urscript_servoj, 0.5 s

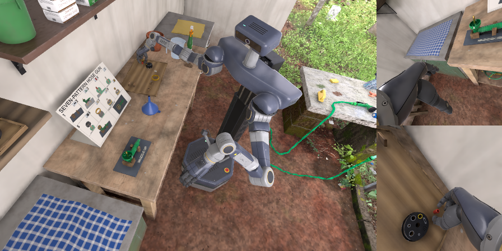R joints 86 73 -47 24 74 -67 -55, 319 -794 29, 0 0 -100, 94 -34 0, 14, tips 15 26 124, 16 67 125, 6 44 75, -10 40 66, -21 39 60. L joints 58 65 -55 110 52 -98 28, 490 274 173, 0 0 -100, -100 0 0, 96, tips 15 12 123, 21 -106 124, 4 -106 125, -13 -107 122, -28 -104 102. Torso joints 582. Base. Camera 749 499 982, -38 -47 -80, -86 50 11
servoj([1.5090, 1.2748, -0.8269, 0.4273, 1.2986, -1.1631, -0.9616]) # right
rq_move(217) # right
set_thumb([0.015, 0.026, 0.124]) # right
set_index([0.016, 0.067, 0.125]) # right
set_middle([0.006, 0.044, 0.075]) # right
set_ring([-0.010, 0.040, 0.066]) # right
set_little([-0.021, 0.039, 0.060]) # right
servoj([1.0155, 1.1331, -0.9525, 1.9214, 0.9025, -1.7156, 0.4974]) # left
rq_move(0) # left
set_thumb([0.015, 0.012, 0.123]) # left
set_index([0.021, -0.106, 0.124]) # left
set_middle([0.004, -0.106, 0.125]) # left
set_ring([-0.013, -0.107, 0.122]) # left
set_little([-0.028, -0.104, 0.102]) # left
set_torso([0.582])
set_base([0.000, 0.000, 0.0000])

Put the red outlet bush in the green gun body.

servoj([1.5101, 1.2732, -0.8281, 0.4325, 1.2969, -1.1624, -0.9581]) # right
rq_move(241) # right
set_thumb([0.015, 0.033, 0.124]) # right
set_index([0.016, 0.062, 0.125]) # right
set_ring([-0.010, 0.040, 0.067]) # right
